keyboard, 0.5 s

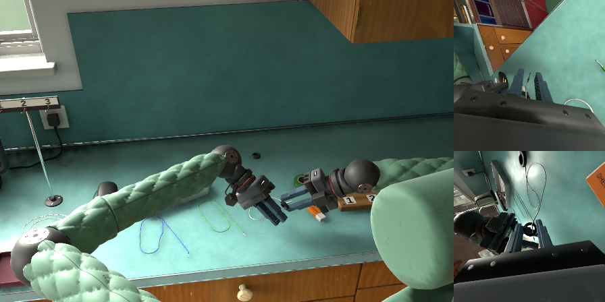R 154 816 955, -85 51 12, 50 86 -9, 28. L 123 832 908, 67 64 -37, -49 76 44, 23. Camera 889, -1 56 83, 100 2 0

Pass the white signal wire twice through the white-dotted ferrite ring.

R> x27 L> x23
